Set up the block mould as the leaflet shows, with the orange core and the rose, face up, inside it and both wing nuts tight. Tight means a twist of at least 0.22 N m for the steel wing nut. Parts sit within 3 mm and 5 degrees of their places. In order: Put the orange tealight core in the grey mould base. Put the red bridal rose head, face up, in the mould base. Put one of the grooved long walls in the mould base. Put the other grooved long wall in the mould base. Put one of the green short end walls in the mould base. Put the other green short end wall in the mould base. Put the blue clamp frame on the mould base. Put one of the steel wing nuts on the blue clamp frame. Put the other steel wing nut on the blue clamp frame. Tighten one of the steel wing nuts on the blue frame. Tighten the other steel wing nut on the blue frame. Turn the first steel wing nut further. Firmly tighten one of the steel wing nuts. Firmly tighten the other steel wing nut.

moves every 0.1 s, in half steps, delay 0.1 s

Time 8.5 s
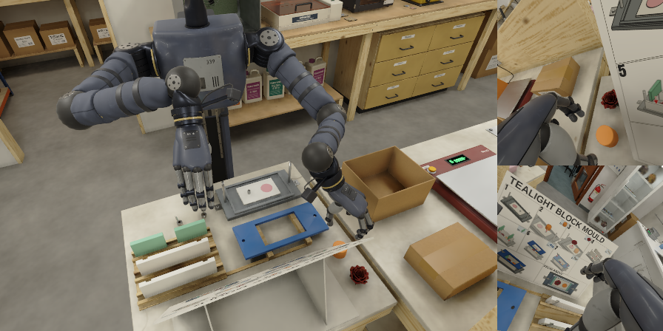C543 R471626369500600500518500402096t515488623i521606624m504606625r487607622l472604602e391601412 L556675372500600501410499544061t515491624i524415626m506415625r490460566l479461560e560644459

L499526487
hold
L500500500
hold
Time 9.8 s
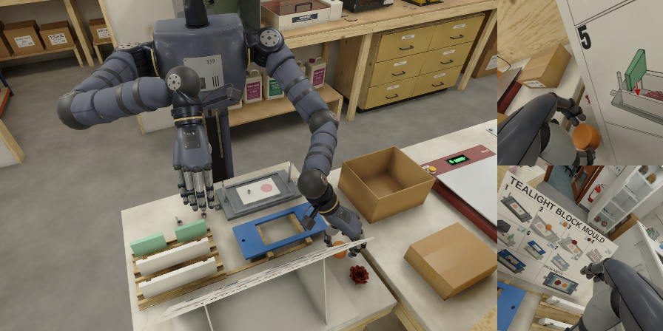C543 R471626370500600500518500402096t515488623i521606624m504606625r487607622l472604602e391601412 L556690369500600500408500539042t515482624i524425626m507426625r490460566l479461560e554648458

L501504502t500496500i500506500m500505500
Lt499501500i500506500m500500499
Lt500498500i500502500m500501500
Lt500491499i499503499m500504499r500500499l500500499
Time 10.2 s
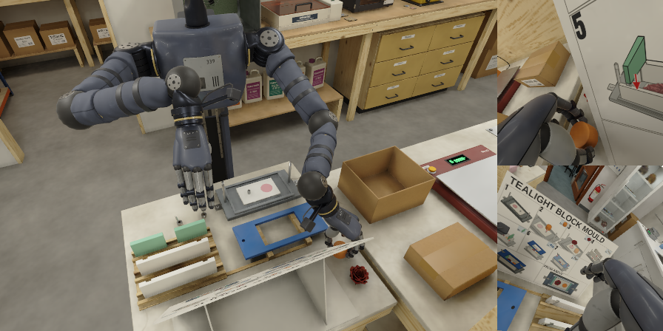C543 R471626370500600500518500402096t515488623i521606624m504606625r487607622l472604602e391601412 L556691369500600500408500539035t515481625i524431626m507430626r490460566l479461560e554649458

Lt501487498i499504499m500506499r500500497l501500497
L496492502t501490499i499504499m500504499
L493480505t501490498i499505498m500505498r500500497l501499497
L480462515500502500500t501488497i499506498m500506498r500500497l501500497
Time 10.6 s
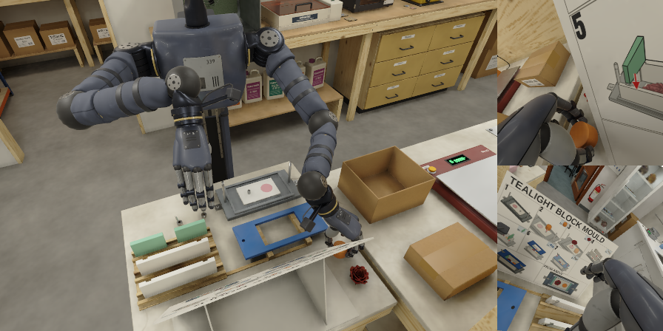C543 R471626370500600500518500402096t515488623i521606624m504606625r487607622l472604602e391601412 L556691370500600500408500539033t515479625i524432626m507430625r490460564l479461557e554649458

L465448530500504500500r500500497l500500498
L442448548500508500500t501487497r500500497l500500498e517500515
L422456563500510500500t501485497i499507499m499507498r500500497l500500498e513506516
L413466572502510499500t502484496i499508498m499508497l500499498
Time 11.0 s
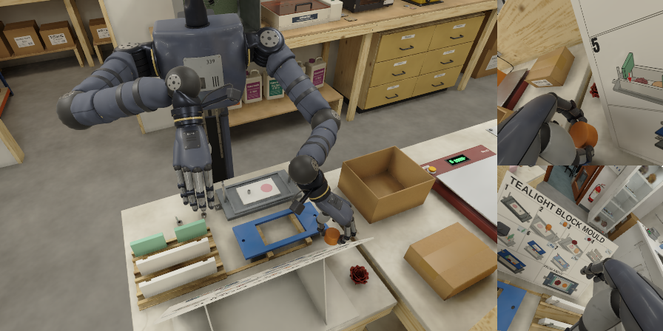C543 R471626370500600500518500402096t515488623i521606624m504606625r487607622l472604602e391601412 L548681376500600500409500542033t515479624i523432625m507431625r490460560l479461554e557649460

L407474574503510501500r500499498l500499498
L406480570501512502500e522470495
L411486568501510502500t501484497r499499499l500499499e545418479
L417490572503508501500e536400467
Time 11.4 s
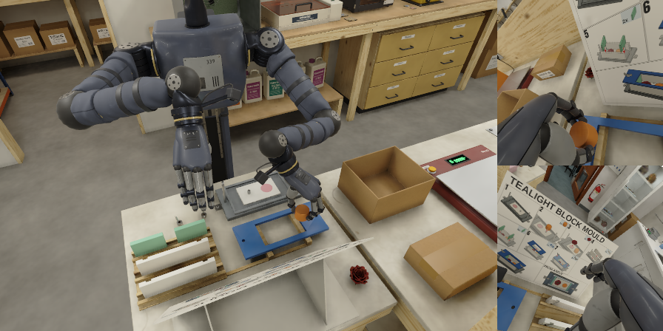C543 R471626370500600500518500402096t515488623i521606624m504606625r487607622l472604602e391602412 L528675391500600499413501550032t516478624i523432625m506431625r491459558l479460552e559649462

L411494577504510500500r499499499l500499499e511408459
L407498578503512501500e489418453
L405502577503510501500e469430448
L413510572503510501500m500507498r500498499e457450451
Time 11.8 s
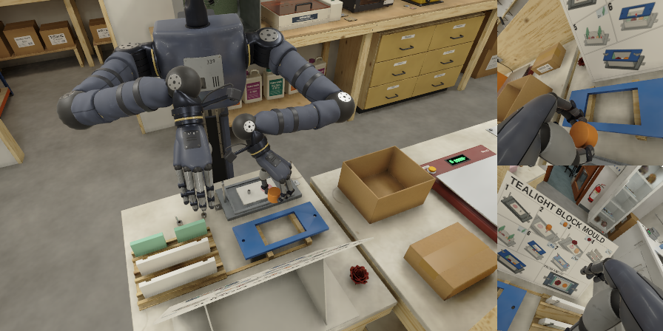C543 R471626370500600500518500402096t515488623i521606624m504606625r487607622l472604602e391602412 L510673407500600499417501556032t516478624i523432625m506431625r490458557l478458551e562629454

L426520562503508501500e454472459
L447524544503506501500e459488470
L470522526503504501500e473492481
L486516513e485496491
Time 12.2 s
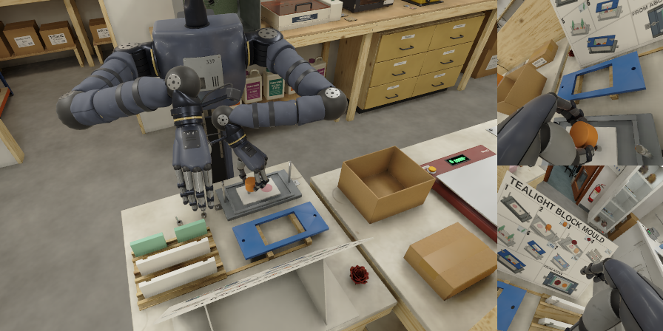C543 R471626370500600500518500402096t515488623i521606624m504606625r487607622l472604602e391601412 L494677421500600499421501561032t516478624i523432625m506431625r490457556l478458551e553622445

hold
hold
hold
L501506502e499492498
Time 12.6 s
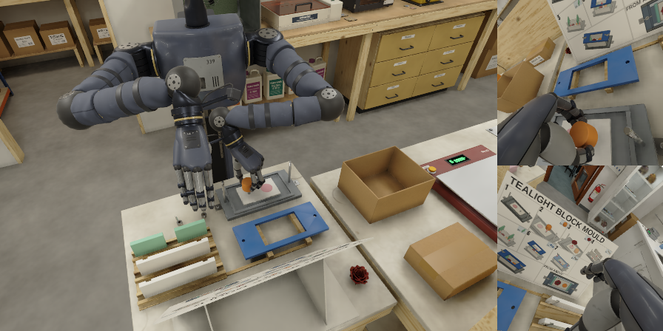C543 R471626370500600500518500402096t515488623i521606624m504606625r487607622l472604602e391601412 L492679422500600500421500561032t516478624i523432625m506431625r490457556l478458551e551622444

L503512501501500497500e496490495
L501512502e498488494
L500512500e496490495
L500514500t500484496e494492496
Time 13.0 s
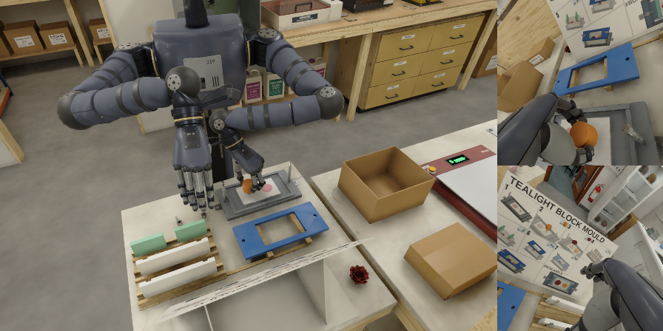C543 R471626370500600500518500402096t515488623i521606624m504606625r487607622l472604602e391602412 L493681422501600501421501562032t516478624i523432625m506431625r490457556l478458551e551620443

L501518502e494492496
L500514500e496488495
L500512500e498490496
L500508500e496486495
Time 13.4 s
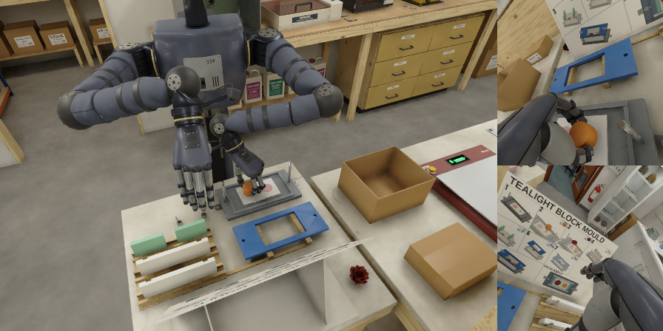C543 R471626370500600500518500402096t515488623i521606624m504606625r487607622l472604602e391601412 L493685422501600501421501562032t515478624i523432625m506431625r490457556l478458551e549618442

L500506500e491488495
Le497492497
hold
hold
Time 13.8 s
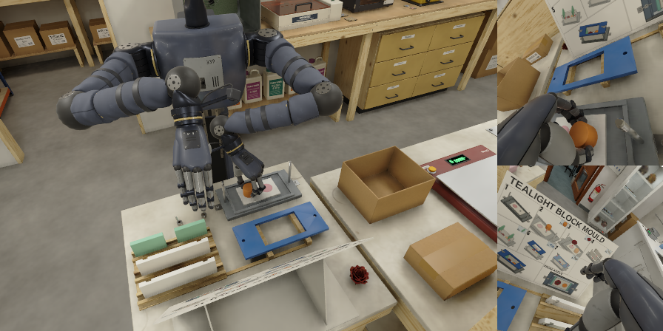C543 R471626370500600500518500402096t515488623i521606624m504606625r487607622l472604602e391602412 L493686422501600501421501561032t515478624i523432625m506431625r490457556l478458551e548616441

hold
Lt500492499i500504499m500504499
L500498500t500499500i500501500m500501500
L500496500t500501500i500498500m500499500
L500494500t500502500i500497500m500497500
L500490500t500503500i500496500m500496500e499486498
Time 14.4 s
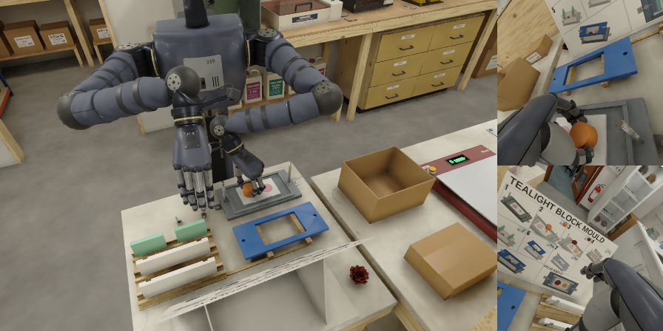C543 R471626370500600500518500402096t515488623i521606624m504606625r487607622l472604602e391602412 L493686422501600501421501561035t514480624i524431625m506430625r490457556l478458551e549615441

L504480498500502500500t500508500i500491500m500491500r500501502l500501501e499472498
L518462486500506500500t500514500i500484500m500485500r500500504l501503503e520448507
Re500502500 L538448471500508500500t501510500r500501504l501502505e539440520
L562448452500514500500r500503504e560444540
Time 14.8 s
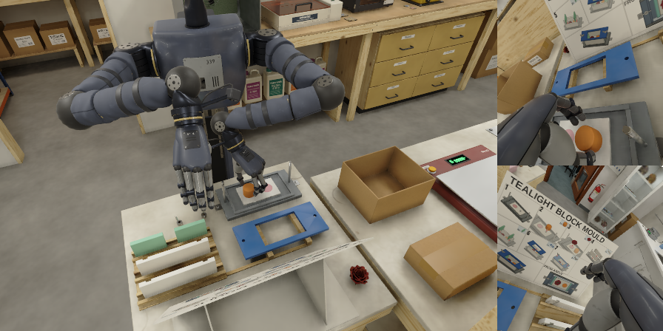C543 R471626370500600500518500402096t515488623i521606624m504606625r487607622l472604602e391601412 L494681421501600501422501563053t514488624i524421625m506420625r490457558l478460552e550609441

L584456436500520500500r500503504l500500502e579454558
L595466427500522500500r500501504l500499503e580474566
L600476423498522501500r500499503
L598486419498524501500r500500502l500500502
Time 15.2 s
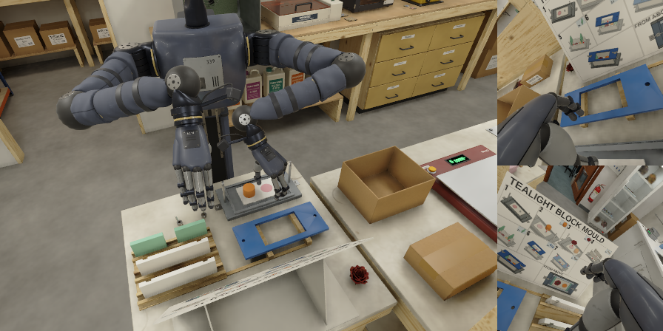C543 R471626370500600500518500402096t515488623i521606624m504606625r487607622l472604602e391601411 L511671408501600501431500573066t515494624i524413625m506413625r490460563l478461556e565599452

L598490417498524501500r500500502l500500501
L599494415498524501500
L599496415498524501500l501500501e521500528
L596502414498524501500e511500515
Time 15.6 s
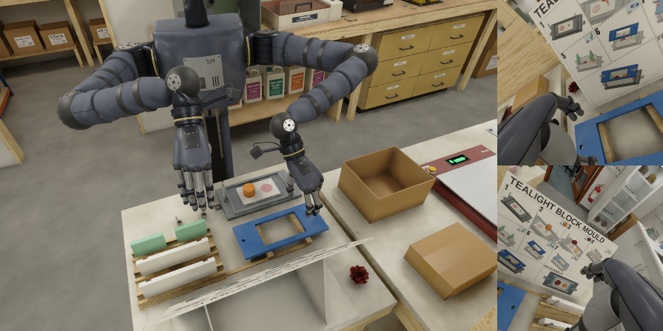C543 R471626370500600500518500402096t515488623i521606624m504606625r487607622l472604602e391602412 L532669390501600501446500584066t515494624i524413625m506413625r490460566l478460558e576599464

L593506411498524501500
L589514408500524500500
L582520407498522501500
L568530408497520499500
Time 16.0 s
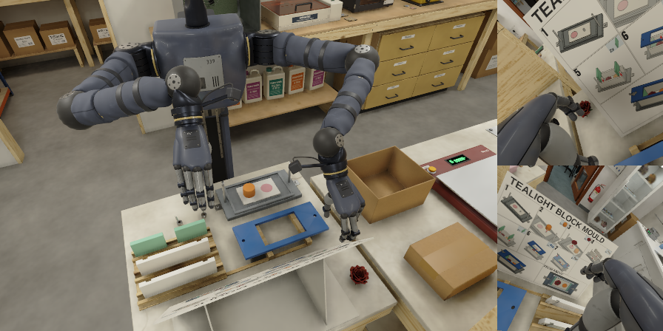C543 R471626370500600500518500402096t515488623i521606624m504606625r487607622l472604602e391602411 L553670370500600501462499592066t515494624i524413625m506413625r490460566l479460559e576601464

L550538414497518499500
L528536432498512501500
L510530457498506501500
L498518479
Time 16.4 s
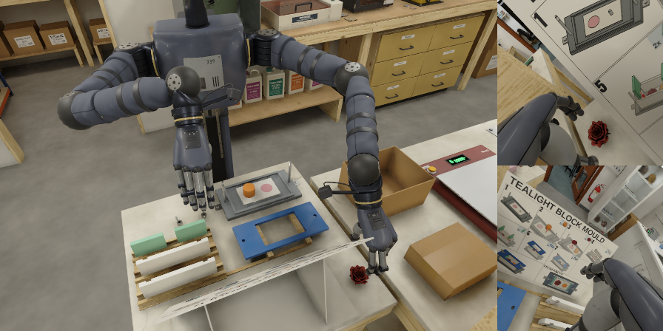C543 R471626369500600500518500402096t515488623i521606624m504606625r487607622l472604602e391602412 L565676353500600501474499597066t515494624i524413625m506413625r490460566l479460559e567609454

hold
hold
hold
L498520501500502500500t500495500i500504500m501504500e496502495
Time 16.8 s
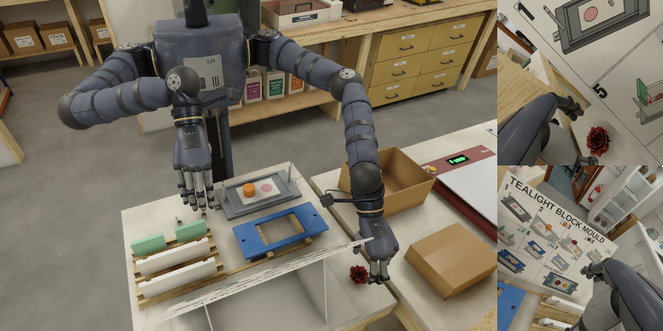C543 R471626370500600500518500402096t515488623i521606624m504606625r487607622l472604602e391602412 L565678350500600500475500597066t515494624i524413625m506413625r490460566l479460559e565612452

L497536499t500494500i500505500m501505500
L497540499i500505500m500505500
L498536501t500495500i500505500m500505500
L497530503t500496500i500505500m500505500
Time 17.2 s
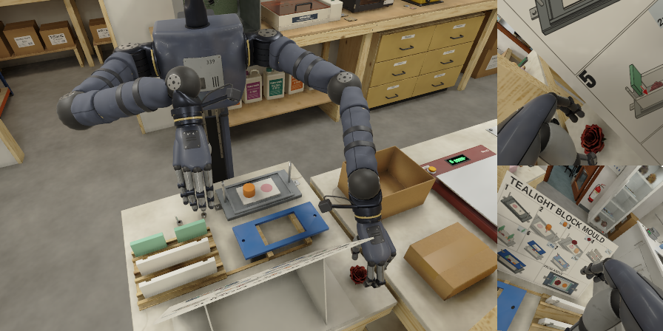C543 R471626370500600500518500402096t515488623i521606624m504606625r487607622l472604602e391602412 L564685350500600500476500597056t515489624i524417625m507418625r490460566l479460559e563614451

L499524503t500496500i500505500m500505500
L500514500t500496500i500505500m500505500
L498510501t500496500i500505500m500505500
Lt500496500i500505500m500505500
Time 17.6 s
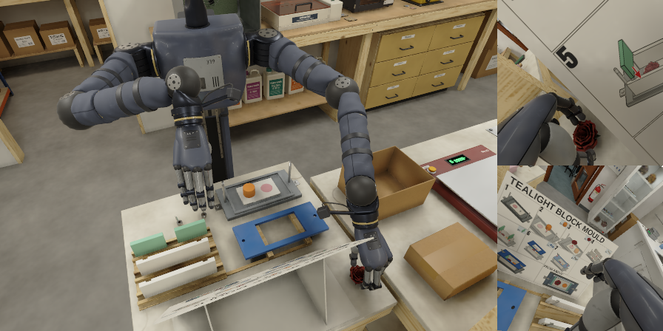C543 R471626370500600500518500402096t515488623i521606624m504606625r487607622l472604602e391602412 L564690350500600500476500597045t515484624i524424625m506424625r490460566l479460559e562617450

Lt499496500i500505500m500505500
L500498500t499496500i500505500m500505500
Lt500496500i500505500m500505500
Lt500501500i500505500m500501500
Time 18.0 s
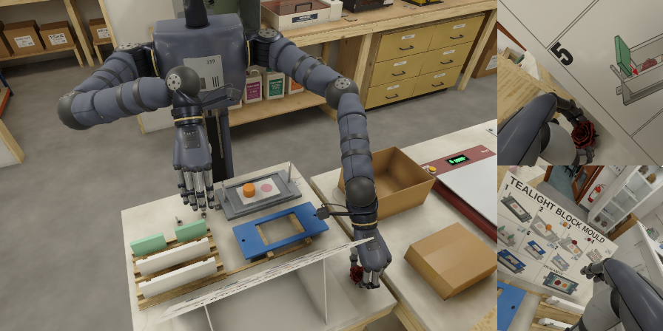C543 R471626370500600500518500402096t515488623i521606624m504606625r487607622l472604602e391602412 L564690350500600500476500597035t515480624i524430625m506430626r490460566l479460559e562617450

Lt500497499i500501499m500501499
L500498500t501492498i499502499m500503498r500500498l500500499
L502492506t501488498i499502499m500505498r500500497l500500497
L502482514500498500500t501492499m500504499
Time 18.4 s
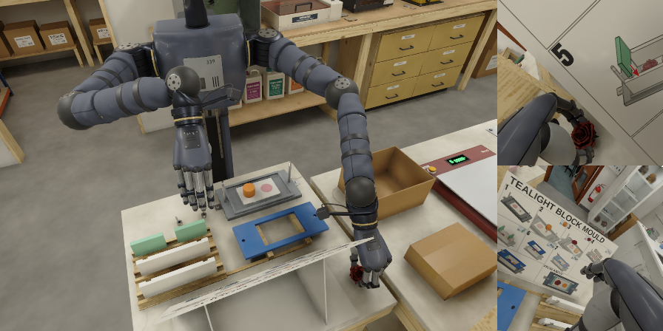C543 R471626370500600500518500402096t515488623i521606624m504606625r487607622l472604602e391602412 L564690350500600500476500597034t515479624i524431625m506431625r490460566l479460559e562617450

L496472536500494500500r500500497l501500498
L486464560500488500500i500504499r500500497l501499498
L470464582500484500500t500491499m500505499l501499498
Re500498500 L452470596500480500500t500490498r500500497l500500498e548458556
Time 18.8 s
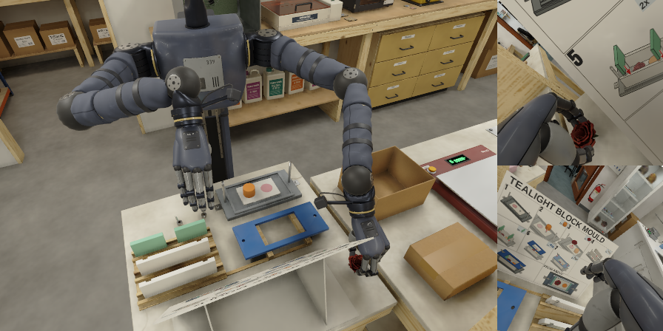C543 R471626369500600500518500402096t515488623i521606624m504606625r487607622l472604602e391602412 L563685358500600500471500596033t515479624i524431625m506431625r490460562l479460556e570611457

L438478600503476501500t500489498i499505499m500506498l500500498e538470549
L430482597503476501500r500499497l500500498e526482537
L425486595503476501500l500499498e514486522
L422488594502476499500r500499498
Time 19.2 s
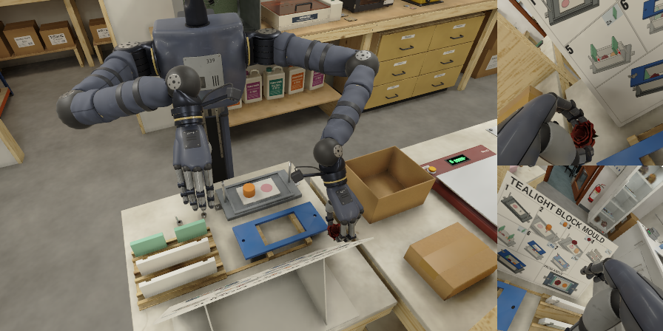C543 R471626370500600500518500402096t515488623i521606624m504606625r487607622l472604602e391601412 L551679379500600499456501590032t515478624i524432625m507431625r490460559l479460553e579605467

L422488594502476499500
L420488593503476501500r500499498l500499499
L418494593503476501500e482496473
L417496592503476501500
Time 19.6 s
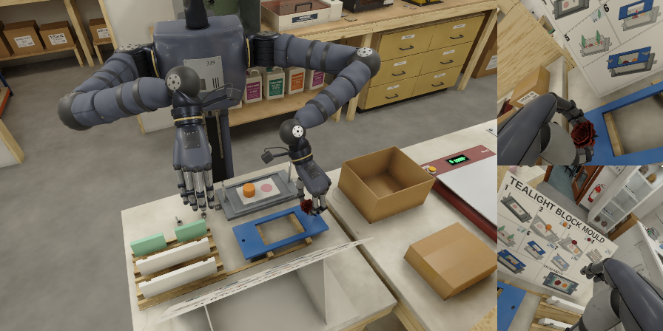C543 R471626370500600500518500402096t515488623i521606624m504606625r487607622l472604602e391602412 L534677399500600499440501580032t515478624i524432625m507431625r490459557l478458551e579604469

L416500588503476501500
L416506588504476498500
L426512577504480498500e446526440
L440520562502484499500e448528448
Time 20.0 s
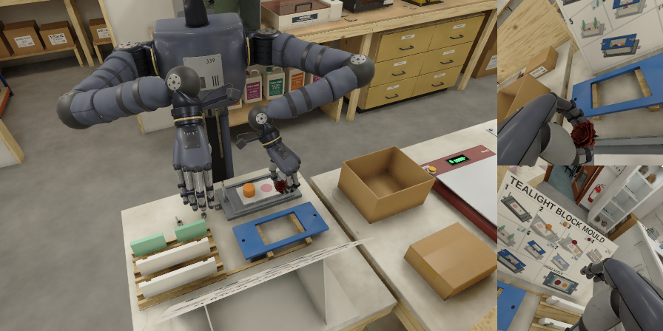C543 R471626370500600500518500402096t515488623i521606624m504606625r487607622l472604602e391601412 L517676419500600499427501568032t515478624i524432625m507431625r490458556l478458551e572606459

L461522541503488501500e462526466
L478518520e477516482
L493512509
L499504503
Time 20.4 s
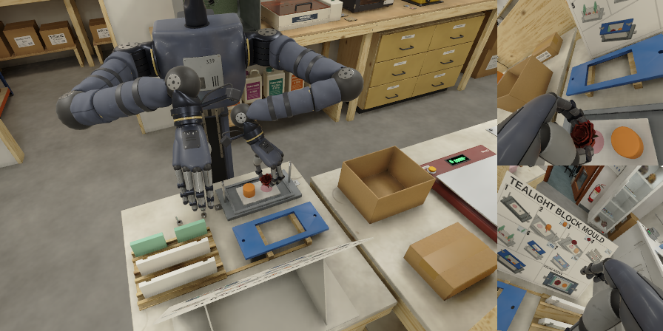C543 R471626370500600500518500402096t515488623i521606624m504606625r487607622l472604602e391602412 L507680428500600500421500562032t515478624i524432625m507431625r490458556l478458551e564611451

hold
hold
L497506499t501490499i500504500m499505499r499499500
L496512500499500498500t501492499i500503500m499504499
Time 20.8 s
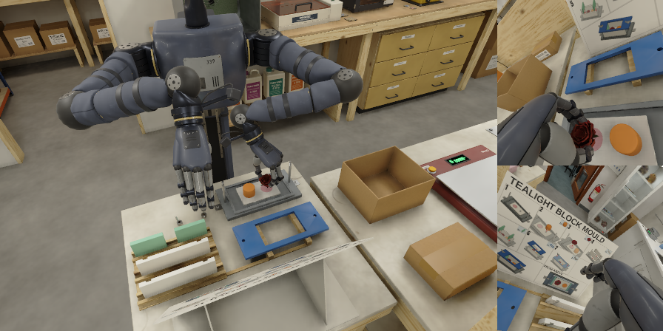C543 R471626370500600500518500402096t515488623i521606624m504606625r487607622l472604602e391602412 L507681428500600500421500562032t515478624i524432625m507431625r490458556l478458551e564611451

L498514501t501493499i500502500m500503499
L500512500t500495499l500501501
L500508500r500500501
L500506500t500496499r500500502l501501502
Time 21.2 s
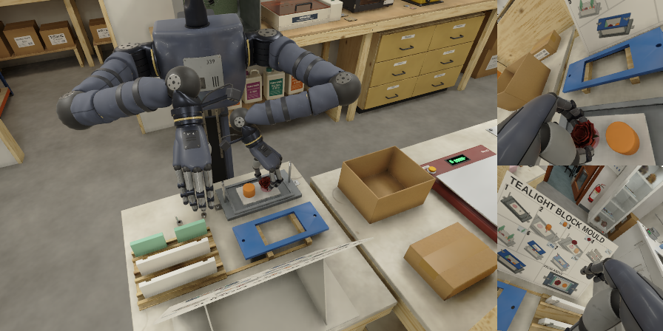C543 R471626370500600500518500402096t515488623i521606624m504606625r487607622l472604602e391602412 L507684428501600500421500562033t515479624i524431626m506431625r490457556l478458551e563613450

L500506500m500503499r500501502
L500506500i500502499r500501502
Lm500502500l500500501
Li500501500r500500501
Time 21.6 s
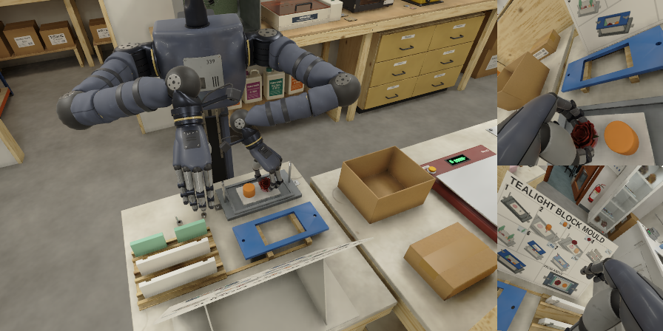C543 R471626370500600500518500402096t515488623i521606624m504606625r487607622l472604602e391602412 L507685428501600500421501562033t515479624i524432625m507431625r490458559l479459553e563614450

hold
hold
Lt500498500i500501500m500501500
L500498500t500501500i500500499m500501500
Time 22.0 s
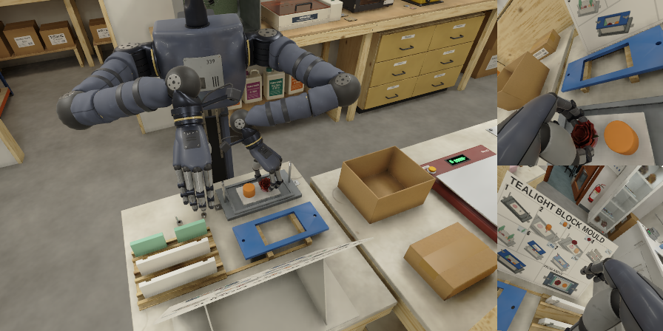C543 R471626370500600500518500402096t515488623i521606624m504606625r487607622l472604602e391602412 L507685428501600500421501562034t515479624i524431626m507430626r490458559l478459554e563614450

Lt500502500i500499500m500499500
L500496500t500503500i500497500m500497500
Lt500504500i500496500m500495500
L498494501t500507500i500491500m500490500r500501501l500501501
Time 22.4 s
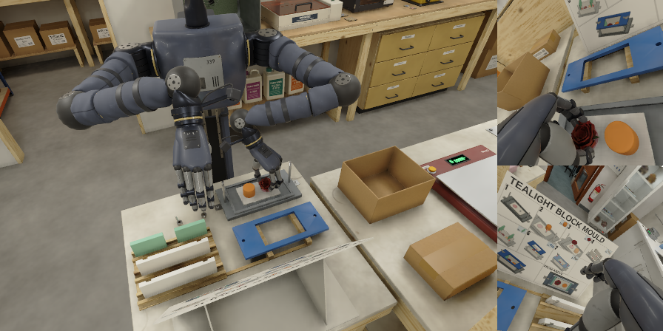C543 R471626370500600500518500402096t515488623i521606624m504606625r487607622l472604602e391602412 L507685428501600500421500562038t515482624i524429625m507428626r490458559l478459554e563614450

L498480501t500507500i500490500m500490499r500502503l501502503
L500464500r500502503l501501504e504474500
L502452499i499496500r500501503l501501504e502456499
Re500498500 L501452502r500500502l500500502e499446498
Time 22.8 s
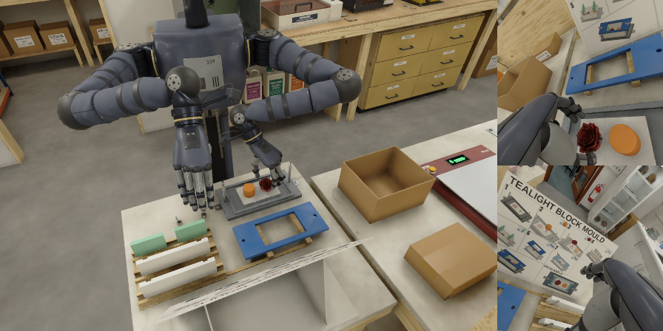C543 R471626370500600500518500402096t515488623i521606624m504606625r487607622l472604602e391602412 L507679428500600500421501562056t515489624i524419625m507418625r490460562l479461557e563611450

L498470501r500500502l500500502e499466498
Lr500500502e499486498
hold
hold
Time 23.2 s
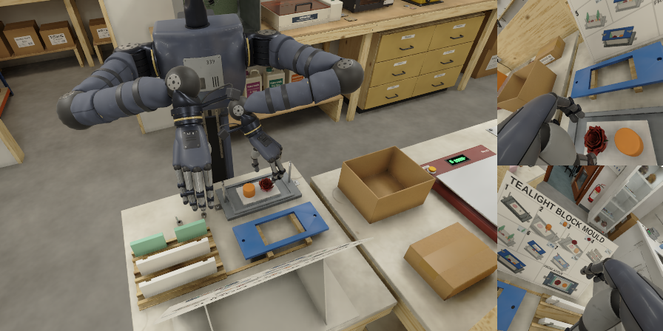C543 R471626370500600500518500402096t515488623i521606624m504606625r487607622l472604602e391602412 L507674428501600500421501562057t515489624i523418625m507417625r490460565l478461559e563604450

hold
Rr500499500
Ri501500500m501500500r500480501l501492504
Ri502500500m502500500r501448487l503463506
Ri502500500r502438457l507439486
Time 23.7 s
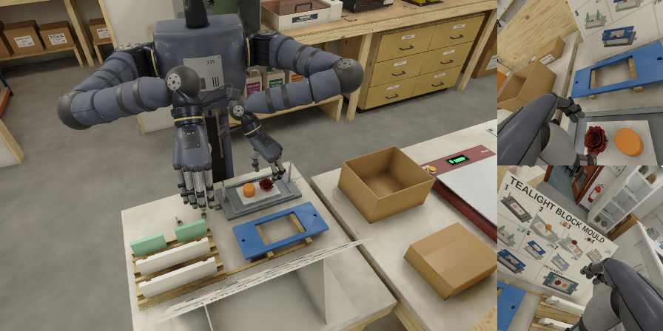C543 R471626370500600500518500402096t515488623i522605624m505606625r487593623l472599605e391602412 L507674428501600500421500562057t515489624i523418625m507417625r490460565l478461560e563604450

Rr502459447l506447460
Rl504474456
Rr501499488l500497475
Rr500500498l500500492
